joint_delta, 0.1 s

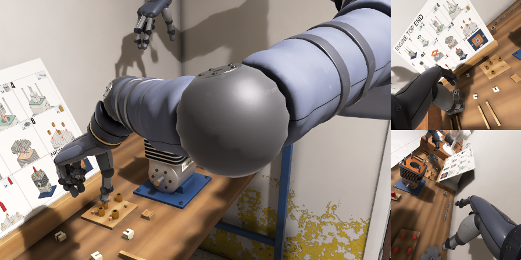R joints 107 57 -112 75 130 -61 -54, 600 -326 1093, 0 0 -100, 48 88 0, 96, tips 15 -12 123, 24 104 125, 7 106 125, -10 40 66, -21 39 59. L joints 82 64 -101 115 47 -52 55, 529 259 957, 1 5 -100, -98 21 0, 44, tips 15 -17 124, 24 -76 126, 6 -76 125, -10 -40 66, -22 -39 60. Torso joints 755. Base. Camera 176 841 1380, 24 -88 -42, -97 -25 -1

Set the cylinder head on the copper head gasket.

R499500500499500500499500t500500500i500502499m500500500r500500500l500500500 L472469507466428392714501t500500500i500500500m500500500r500500499l500500500 B500500500
